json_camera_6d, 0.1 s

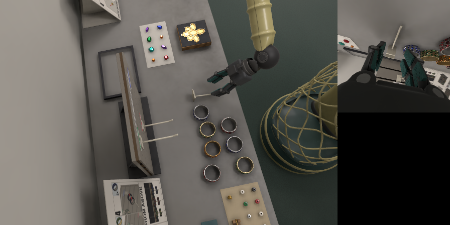R 193 -107 1073, -66 39 65, 20 92 -34, 50. Base. Camera 1063, -4 -34 -94
{"arm": {"position": [0.193, -0.107, 1.073], "rotation": [0.726, 0.098, 0.681, 0.199, 0.917, -0.345], "gripper": 0.050}, "base": [0.000, 0.000, 0.000]}

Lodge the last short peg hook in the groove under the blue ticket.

{"arm": {"position": [0.194, -0.106, 1.075], "rotation": [0.727, 0.097, 0.680, 0.199, 0.918, -0.343], "gripper": 0.050}, "base": [0.000, 0.000, 0.000]}
